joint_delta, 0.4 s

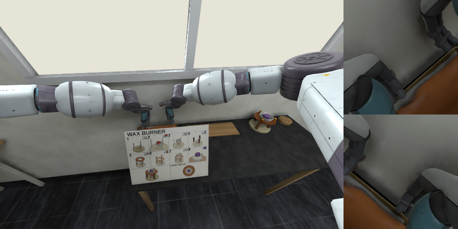R joints 110 33 -116 99 66 -53 68, 723 -49 135, -20 -1 -98, 96 18 -19, 35, tips 21 30 153, 30 85 155, 6 86 155. L joints 109 41 -113 104 62 -54 66, 707 120 131, -19 1 -98, -97 15 19, 34, tips 21 -31 154, 30 -85 155, 6 -85 154. Torso joints 531. Base. Head -5 42. Camera 159 -7 694, 74 -6 -67, -9 -100 0

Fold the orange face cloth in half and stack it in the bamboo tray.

R536532505583446468564507t500496500i500504500m500503500 L532534511574456470541507t500502499i500497500m500496500 B500500500
